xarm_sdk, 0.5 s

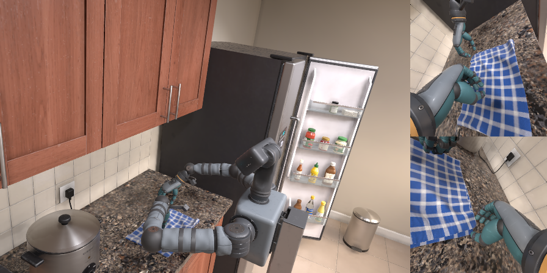R 569 -231 951, 4 4 -100, 63 78 5, 32, tips 15 23 124, 21 70 125, 4 70 125, -13 70 122, -27 73 109. L 460 -24 987, 2 -4 -100, -47 88 -5, 8, tips 15 -35 125, 21 -59 125, 4 -58 125, -13 -59 122, -28 -61 109. Camera -118 1004 1886, 37 -86 -35, -89 -43 14
right.set_servo_cartesian([569.2, -231.2, 951.1, 177.0, 0.3, 141.1])
right.set_gripper_position(286)
right.move_thumb(15.1, 22.9, 124.4)
right.move_index(21.1, 70.5, 125.1)
right.move_middle(3.8, 69.9, 125.4)
right.move_ring(-12.8, 70.2, 121.6)
right.move_little(-27.3, 72.6, 109.0)
left.set_servo_cartesian([459.6, -24.1, 987.0, -177.4, 0.0, -152.2])
left.set_gripper_position(74)
left.move_thumb(15.3, -35.0, 124.6)
left.move_index(21.2, -58.5, 125.4)
left.move_middle(3.8, -58.2, 125.1)
left.move_ring(-12.8, -58.7, 121.6)
left.move_little(-28.0, -60.7, 109.3)

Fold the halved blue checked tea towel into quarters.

right.set_servo_cartesian([557.1, -233.1, 957.6, 178.0, 0.1, 124.9])
right.set_gripper_position(282)
right.move_thumb(15.1, 23.6, 124.4)
right.move_index(21.2, 70.3, 125.1)
right.move_middle(3.8, 70.1, 125.3)
right.move_ring(-12.8, 70.4, 121.9)
left.set_servo_cartesian([491.1, 39.9, 988.4, -177.5, 0.0, -152.2])
left.set_gripper_position(75)
left.move_thumb(15.4, -34.8, 124.7)
left.move_index(21.2, -58.6, 125.3)
left.move_middle(3.8, -58.0, 125.0)
left.move_ring(-12.8, -58.8, 121.6)
left.move_little(-28.0, -60.8, 109.2)
